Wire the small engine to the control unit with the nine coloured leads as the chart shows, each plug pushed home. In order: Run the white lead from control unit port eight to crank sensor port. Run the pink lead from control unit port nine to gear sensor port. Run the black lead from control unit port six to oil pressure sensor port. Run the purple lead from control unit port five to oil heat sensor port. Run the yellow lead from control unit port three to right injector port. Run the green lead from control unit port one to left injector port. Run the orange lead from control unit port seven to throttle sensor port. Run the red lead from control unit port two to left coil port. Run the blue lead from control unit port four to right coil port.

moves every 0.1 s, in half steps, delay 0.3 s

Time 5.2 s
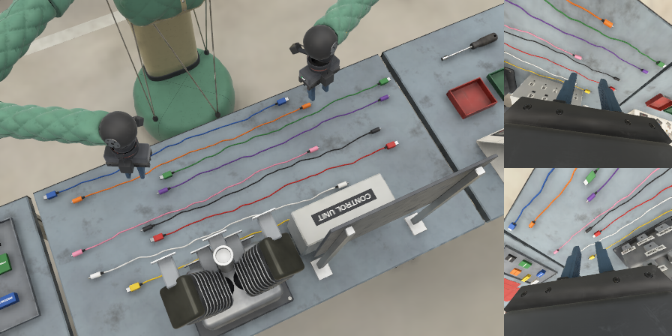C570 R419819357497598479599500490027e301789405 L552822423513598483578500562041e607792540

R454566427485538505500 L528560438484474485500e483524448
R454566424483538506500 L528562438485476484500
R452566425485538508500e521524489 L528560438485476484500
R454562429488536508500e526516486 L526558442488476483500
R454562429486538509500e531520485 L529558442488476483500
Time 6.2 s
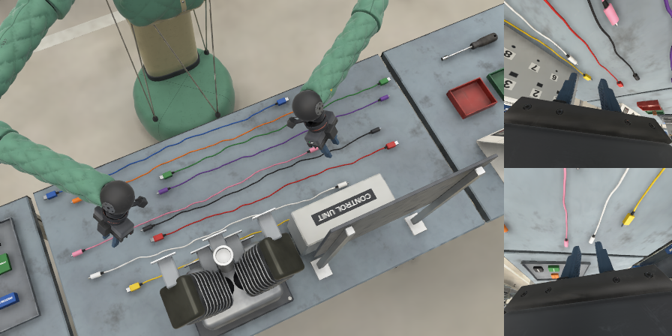C570 R396853319467589467571500430027e305800403 L566854391548584475546500589041e598805518

R466542454493534510500 L523540458494482489500
R469536463495530509500 L523534464497484492500
R471530467496526507500 L522534468498486493500
R477524475496520504500 L519526474498490496500
R484516482499514501500 L516518480499492499500
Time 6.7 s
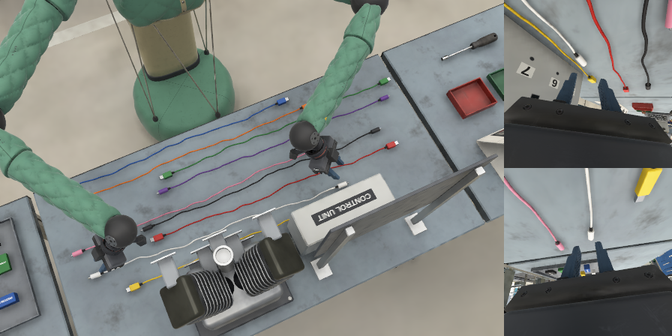C570 R386866305451583475546500411027e315805399 L572866380560578481530500595041e591810506

R491508492 L510508490
R496500496 L506502497
R499496501
hold
hold
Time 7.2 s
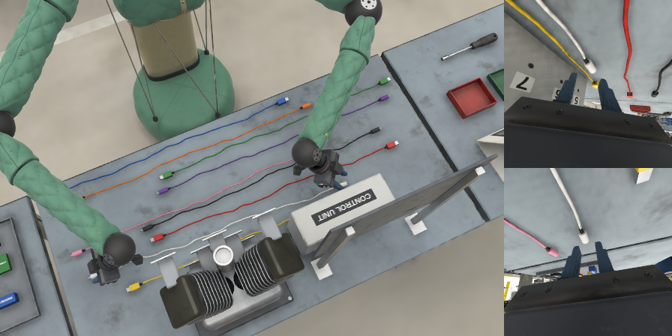C570 R382871300447582480536500407027e318807398 L576871375562577485524500597041e588813501

hold
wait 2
R502492504 L500496506
R500492506
L502496504
R502496504
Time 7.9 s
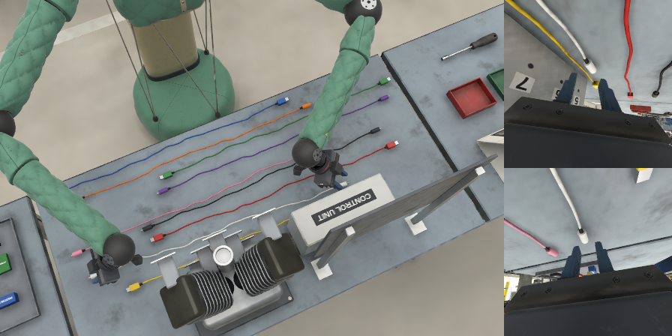C570 R382871300447582479536500407027e318807398 L576871375562577485524500597041e588813501

hold
L500498503500500500495
R497504506 L501508501
R496514510 L506520500e485514481
R496514510 L506528500e487514485
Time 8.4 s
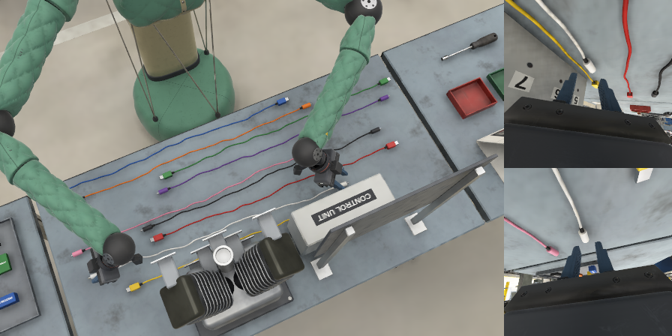C570 R382871300447582479536500407027e318807398 L576870375562577485524500597041e588813501

R499508507 L503528500
R499512504 L500522503
R500522503 L500512503
R500520503
R501508501
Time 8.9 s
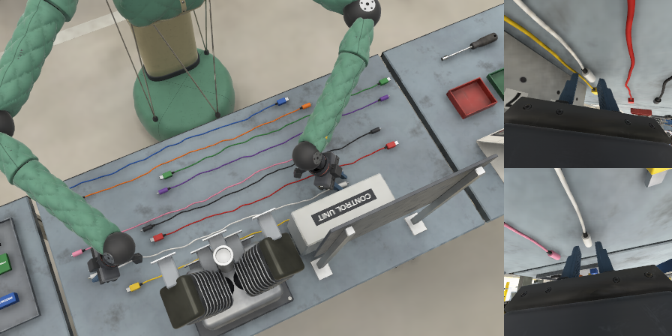C570 R381874302447582479536500407027e317808398 L577877374562577485524500597036e587815501

hold
R502496504
R502496504500500500473
hold
hold
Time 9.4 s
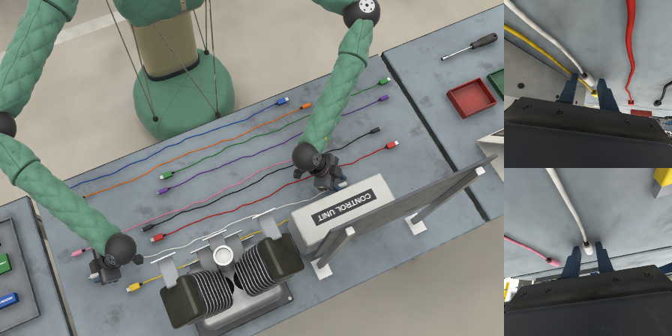C570 R381878301447582479536500407027e318810398 L577878374562577485524500597036e587815501

R500496503
hold
hold
L500496503500500500464
hold
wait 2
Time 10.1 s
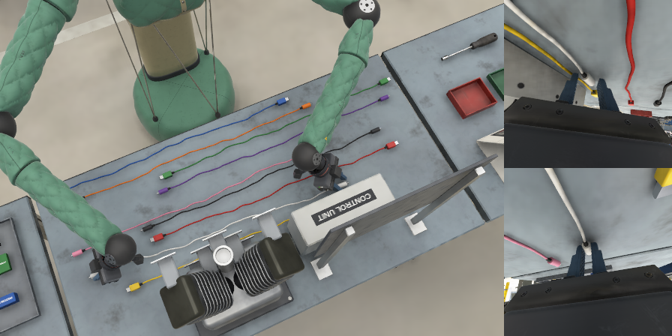C570 R381878302447582480536500407013e318810398 L577878374562577485524500597036e587815501

hold
L504500504
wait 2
R503482503499496501500 L499486504500502500500
R509468505499490501500 L496472504500506500500
R522458509499484499500 L490464505500510500500
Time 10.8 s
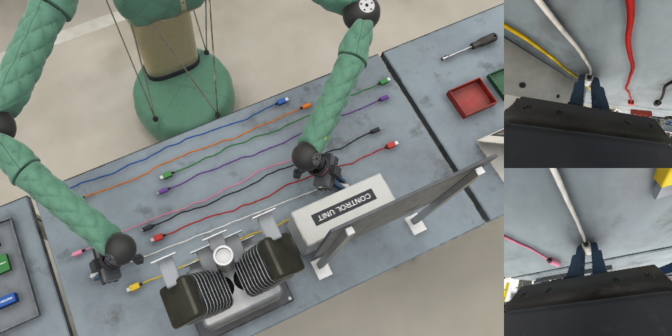C570 R381878302447582480536500407013e318810398 L576877374562577484524500597014e587815501

R535458516499480499500 L485464505500514500500
R552458524500474500500 L479466505500516500500
R565458528501470501500 L477468504500516500500e500488497
R575458531500466500500 L475474501500516500500e498488496
R585460535500464500500 L472474501499518501500
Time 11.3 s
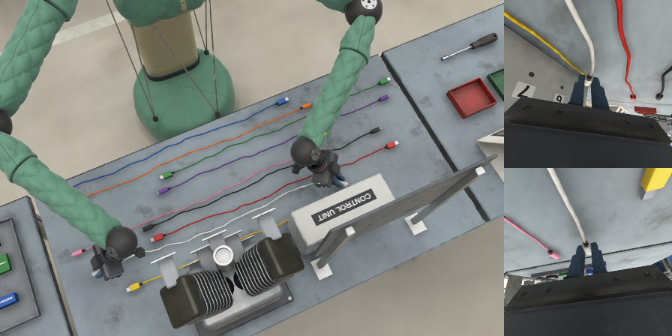C570 R387870304450582472548499412013e316806399 L574871375561576480532500595014e589812503

R593464541500460500500 L468476503499522501500
R598468542500460500500 L469480504500522500500
R601470545500460500500 L469484501500522500500
R605476546500460500500 L465486500500522500500
R609482547500460500500 L465488500500524500500
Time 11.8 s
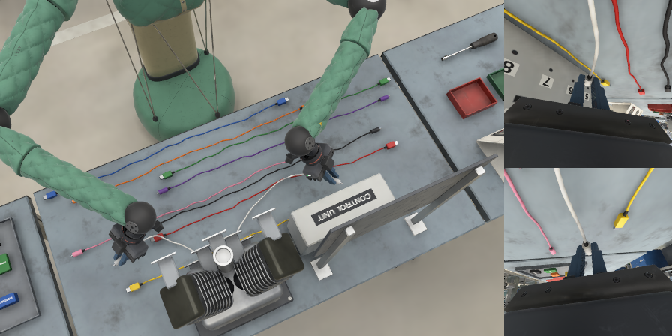C570 R407861312461582458573500432013e319802397 L566865375557577469548500588014e591809506

R611486546501460499500 L463490498500524500500e497498494
R612492544501460499500 L466494498500524500500e497498494
R612496544500460500500 L466496496500524500500e497500494
R613502546499458499500 L467500494499524501500
R609506542499458499500 L469500493499524501500
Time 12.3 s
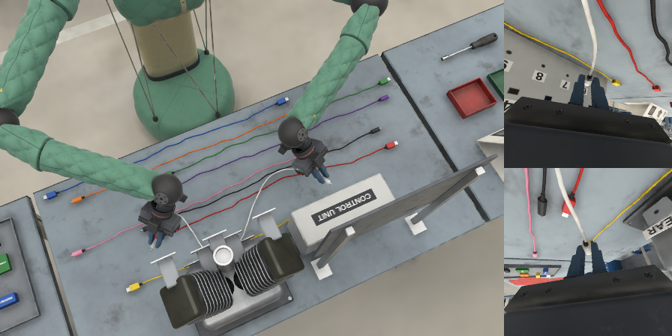C570 R435857323478582447592500462013e328801394 L557862374549576459564500577014e592807507

R606512539501460499500 L470502494500524500500
R605514537501460499500 L473504491500524500500
R596516532500460500500 L476508488501522501500
R590518527500462500500 L478508488500520500500
R581520518500464500500 L481508485500518500500
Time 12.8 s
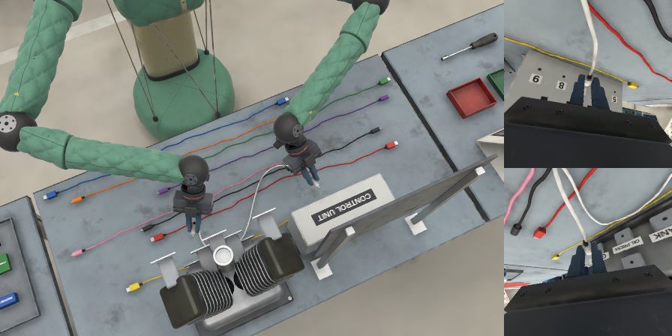C570 R466860335500582443600500501013e342802391 L549863371538577448581500559014e593808508

R573518513501468499500 L487508482500516500500
R558516505500472497500 L492506479499516501500
R547512497500474497500 L495506479499514501500e488504481
R531510485500480500500 L502506474500512500500
R520504478500486500500 L506504473500510500500
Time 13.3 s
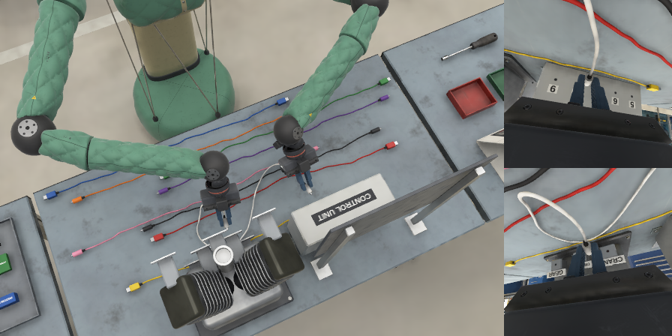C570 R487865339518582446595500531013e352805390 L545866367529577443589500546014e592809507

R509500481 L505502483
L503498491
R499496499499498499500
hold
R496496502500500500500
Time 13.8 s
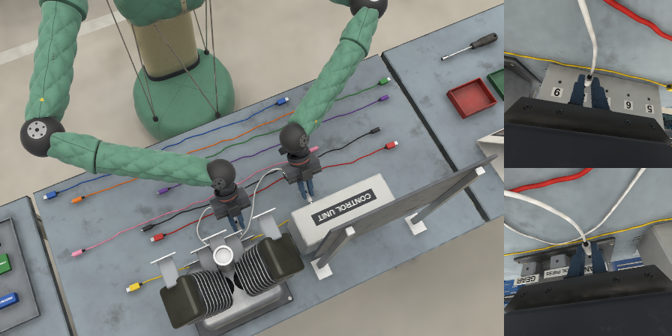C570 R492867335523582448591500541013e356806390 L546868361525577441592501539014e591809505

R499496501
hold
hold
hold
hold
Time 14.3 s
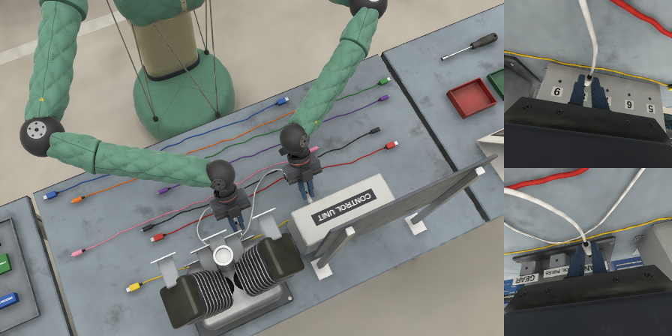C570 R492867335524582448591500541013e355806390 L546868361525577441592500540014e591809505

R496496502
R493496502 L496494502
hold
hold
hold
R503498491 L501498490
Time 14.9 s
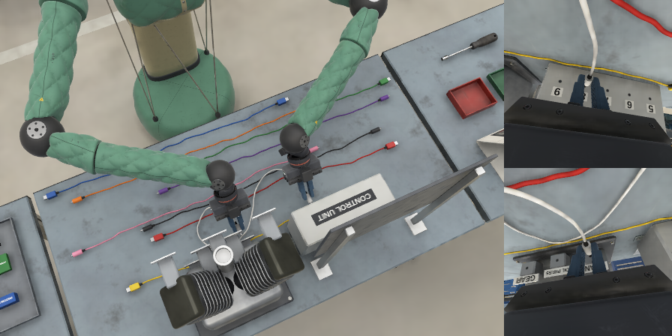C570 R491867335524582448591500541013e355806390 L546868361525577441592500540014e591809505

R504498481 L504498481501502499500
R504498481 L505496480
R504498484 L504496484
R504496487 L504496487
R504494487 L505496488
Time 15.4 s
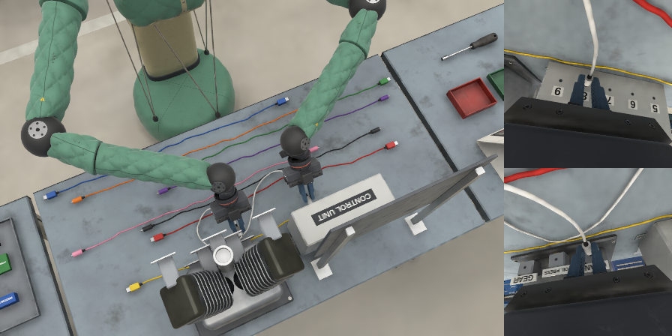C570 R492867332524582448591500541013e356806390 L547868358525577442592500539014e590809503

R504494487 L504494487
R504496484 L504496484
R504496484 L505496483
R505498483 L505496483496500499500
hold
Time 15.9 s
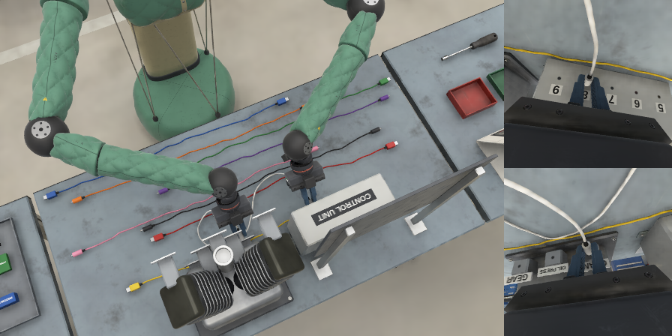C570 R493867329523583449591500542013e359806390 L548868356525578442592499539014e589809501

L502496489
Le491498486
hold
hold
R500496494 L500496494
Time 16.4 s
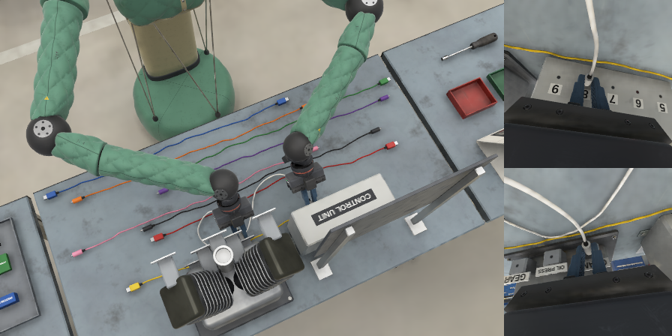C570 R494867329523583449591500541013e360806390 L549868355525578443592499539014e588809500

R499496499 L499496499
R496496502 L496496502
R496496502
R496496502 L496494502
hold
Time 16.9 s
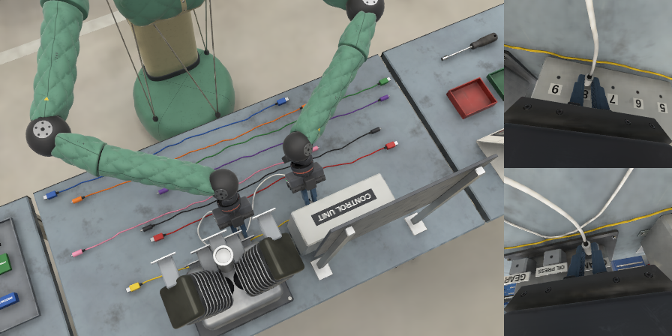C570 R494867328524583449591500542013e359806390 L549868355526577442592499540014e589808501

hold
R496496502500502500515 L496494502500500500514
R496496502500502500509 L496494502500500500510
hold
hold
R496490507 L496490507
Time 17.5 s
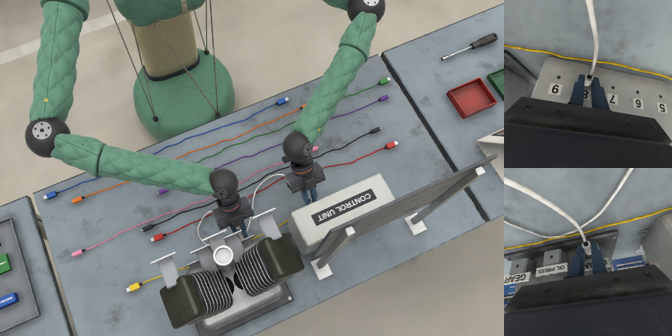C570 R494867328523582448591500541024e359806390 L549868355526577442592499540019e589808501

R495478514 L493480516
R478468518500506500505 L492472526500494500503
R454466514500516500500 L492468529500482500500
R425472507500526500500 L494472533500472500500
R407478500500534500500 L494476533501464501500
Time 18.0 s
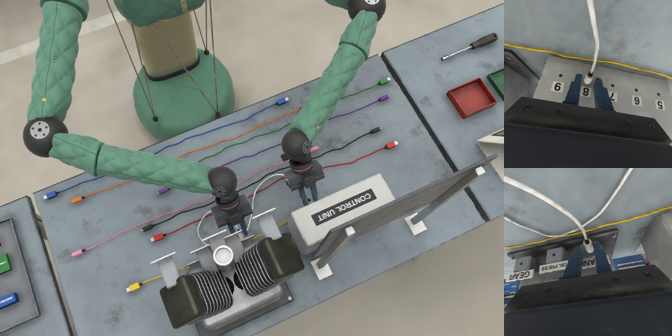C570 R492864330523582448592500540022e356804390 L548865357526577442591500541024e590807503

R391484497500538500500 L498482534501460501500e485500478
R382488494500540500500 L498484537503458500500e482498472
R379492491500540500500 L503488541503458500500e485502478
R377494491500542500500 L504490542501458501500e484508477
R378496490499542501500 L506492544501458501500
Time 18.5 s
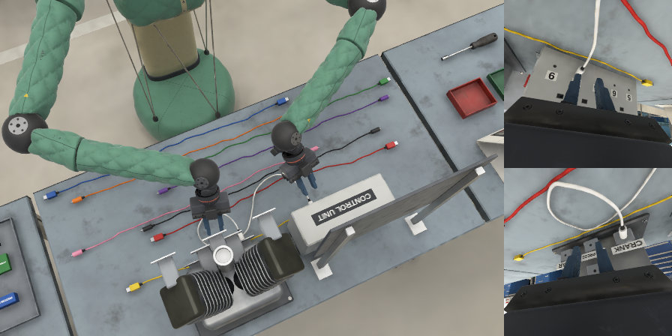C570 R468859330507582443599500512027e341801391 L547860366542578453575500566027e589805501

R379500491500542503500 L504498545503460503500
R378502490501542501500 L504502545503460503500
R379502489500542500500 L507502545501458501500
R381504490500540500500 L507502545501458501500e487516485
R384506490500540500500 L507504545501460501500e488514486
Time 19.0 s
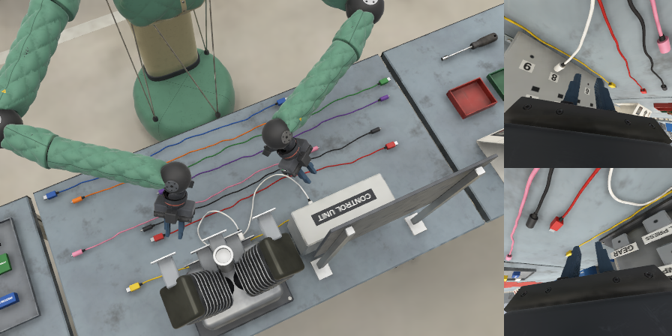C570 R437859327486582445597500475027e324801395 L548859377554579472546500589027e587807499

R381508490500542503500 L507508548501458501500e488516486
R385510491500540503500 L509512546501460501500e491518492
R384508490500540500500 L510512545500460503500e491496486
R384508490500540500500 L509512544500460503500e495470487
R385512491500542500500 L507512545499458501500e494458483
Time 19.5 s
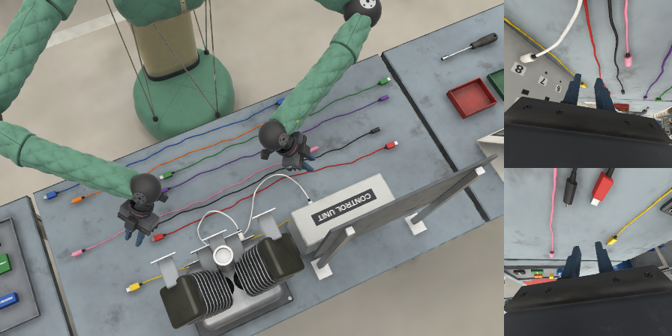C570 R406862324467582453582500442027e309802401 L550861388559580494511500599027e586810498

R388514491499542501500 L509512544500458503500e494460486
R395516492500538503500 L508516541500460503500e492462485
R409516495501534501500 L508518538500466503500e494472489
R433516495500528500500 L508518535499472501500e494476489
R452514496499520501500e504508498 L510516534499480501500e496476493
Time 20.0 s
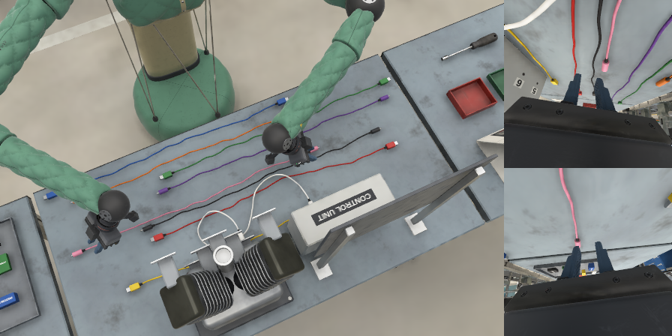C570 R374867320452582470554500416027e297803407 L552866399556581516472500596027e587799497

R472514501499512501500 L508514527500488500500e496480493
R487502502 L505506515e492480488
L500504508e488488486
hold
R501496501
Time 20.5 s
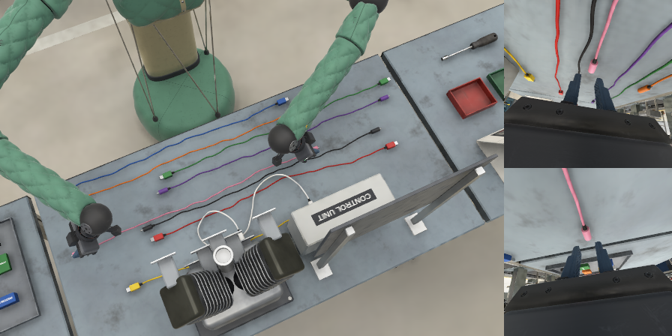C570 R365870319448582476542500409027e294804409 L553870405553581523460500592027e588792498

hold
hold
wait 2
R504496504 L503498503
L504498504
hold
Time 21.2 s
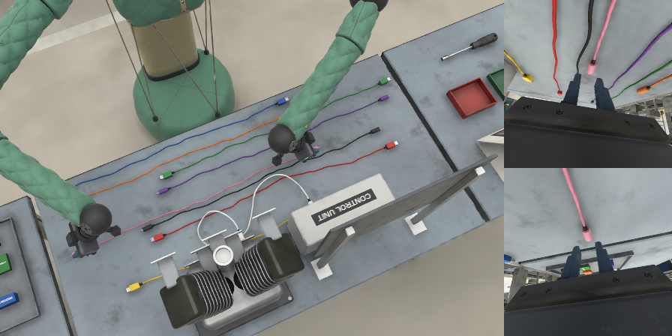C570 R365870319448582476542500409027e294805409 L553870405553581523460500592027e588791498

hold
hold
R503508500 L500512506500496503500
R504522498 L502526510500494503500
R504530501 L503534508
R501526501 L502530504500498500500
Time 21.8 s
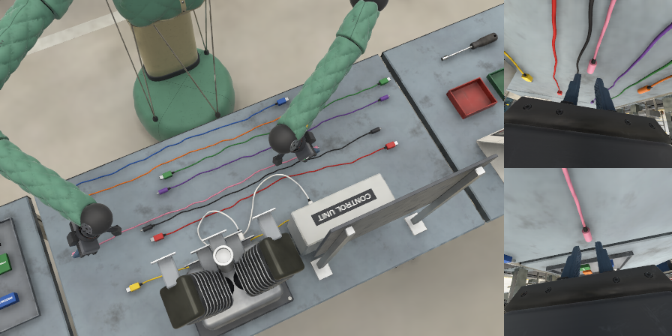C570 R366870319448582476542500409027e294805409 L554870405553581523460500592027e588791498

R500516503 L500520503
R500506503 L500508503
hold
R500496503500500500473 L500498503499500499473
hold
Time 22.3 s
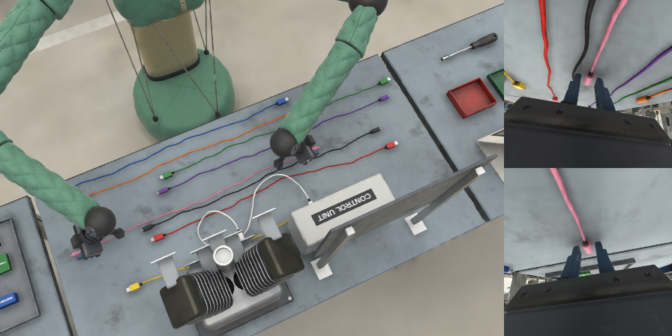C570 R366877319448582476542500409027e295808409 L554878406552582525457499590027e588795498

hold
hold
hold
hold
hold
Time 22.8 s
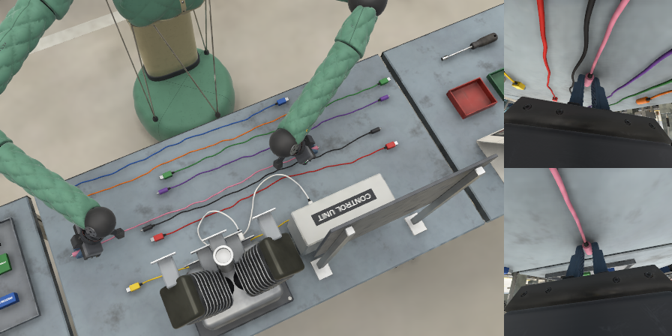C570 R366878319448582476542500409013e296808409 L554878406552582525457500590013e588795498

hold
R504482504500494500500 L499484501500504500500
R510470504500488500500 L494470497500510500500
R521460506500482500500 L491462492499520501500e492480488
R534458507500476500500 L488462486500526500500e490476485
R547456508500470500500 L487462479500532500500e488478483
R558458508500464500500 L481464474500536500500e487480482
R567462508500462500500 L481468468500540500500
